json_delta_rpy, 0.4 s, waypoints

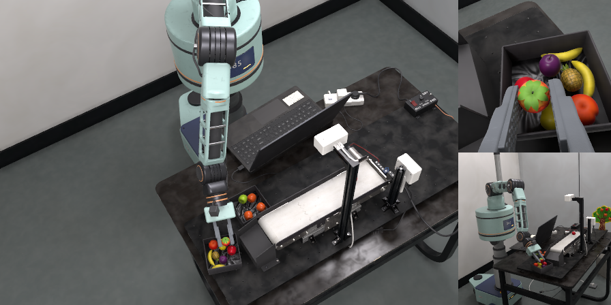R 714 -363 37, 79 -27 -55, -32 -95 0, 25. Camera 1394 -576 1460, -55 22 -80, 49 87 -10

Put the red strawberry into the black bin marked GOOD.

{"arm": {"position": {"x": -0.4, "y": 0.5, "z": -1.0}, "grip": 0.51}}
